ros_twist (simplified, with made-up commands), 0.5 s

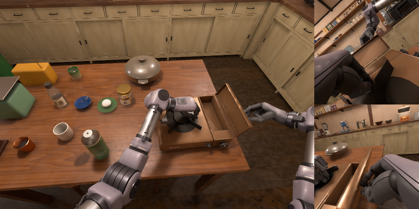R 686 -269 850, -17 71 -68, 96 27 4, 0, tips 15 43 123, 22 64 125, 5 46 121, -12 43 56, -28 41 51. L 672 -54 803, 16 -48 -86, -27 82 -51, 0, tips 15 -47 122, 21 -53 126, 5 -49 125, -11 -41 62, -27 -38 57. Base. Head 14 52. Camera 234 19 1406, 60 15 -78, 25 -97 0

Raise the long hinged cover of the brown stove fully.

right_twist: {linear: {x: 0.003, y: -0.006, z: -0.005}, angular: {x: 0.03, y: 0.01, z: 0.00}}
right_gripper: {position: 0.000}
right_thumb: {thumb_x: 0.000, thumb_y: 0.000, thumb_z: 0.000}
right_index: {index_x: 0.000, index_y: 0.000, index_z: 0.000}
right_middle: {middle_x: 0.000, middle_y: 0.000, middle_z: 0.000}
right_ring: {ring_x: 0.000, ring_y: 0.000, ring_z: 0.000}
right_little: {little_x: 0.000, little_y: 0.000, little_z: 0.000}
left_twist: {linear: {x: 0.000, y: 0.000, z: 0.001}, angular: {x: 0.00, y: 0.00, z: 0.00}}
left_gripper: {position: 0.000}
left_thumb: {thumb_x: 0.000, thumb_y: -0.009, thumb_z: -0.004}
left_index: {index_x: 0.000, index_y: 0.002, index_z: 0.000}
left_middle: {middle_x: 0.000, middle_y: -0.003, middle_z: 0.000}
left_ring: {ring_x: 0.000, ring_y: 0.000, ring_z: 0.000}
left_little: {little_x: 0.000, little_y: 0.000, little_z: 0.000}
cmd_vel: {linear: {x: 0.000, y: 0.000}, angular: {z: 0.000}}
head: {pan: 0.00, tilt: 0.00}
